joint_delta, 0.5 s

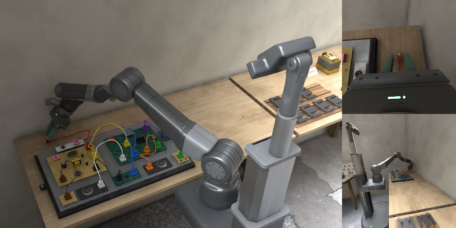R joints -30 72 34 42 58 -79, 701 466 40, -1 65 -76, 100 2 0, 30. Torso joints 444. Base. Camera -741 671 1206, 69 -39 -61, -48 -88 2

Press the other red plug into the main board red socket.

R514519509569485441500 B500500500
